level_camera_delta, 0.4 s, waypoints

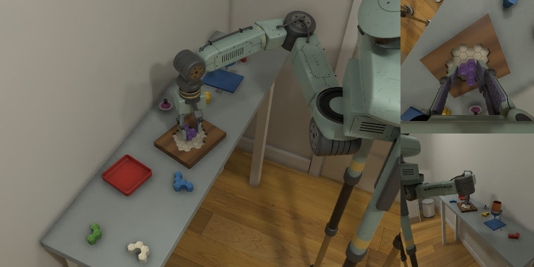R -28 1030 1029, 0 100 1, -95 0 -32, 38. Base. Camera 1091, 0 71 70, 100 0 0

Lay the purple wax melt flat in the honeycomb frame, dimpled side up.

R500506500500500500492 B501500500
